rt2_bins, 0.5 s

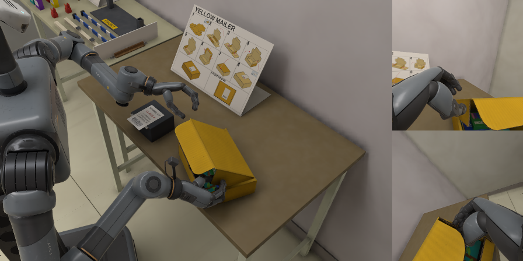R 530 -199 931, 79 51 -32, 43 -85 -30, 3, tips 17 40 121, 24 56 123, 6 62 124, -14 59 120. L 507 50 1007, 36 -71 -61, -92 -19 -33, 32, tips 17 -23 124, 26 -70 125, 6 -71 124, -15 -71 121. Base. Camera 278 -810 1833, 20 67 -72, 96 -29 0

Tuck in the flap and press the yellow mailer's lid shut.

0 128 128 128 128 128 128 255 128 128 128 128 128 128 128 128 128 128 128 128 130 115 145 176 123 73 172 128 128 128 128 128 128 128 128 128 128 128 128 128 128 128
